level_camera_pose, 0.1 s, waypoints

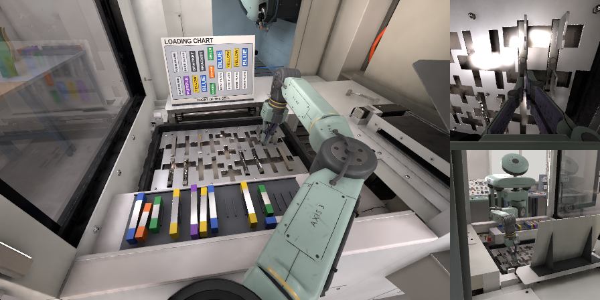R 168 459 603, -15 99 -2, 98 15 14, 3. Base. Head -8 41. Camera 542, 0 66 75, 100 0 0
R542615401485599498598515514003 B500500500 E500500

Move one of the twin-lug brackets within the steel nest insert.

R541615401500600500599500514000 E503499
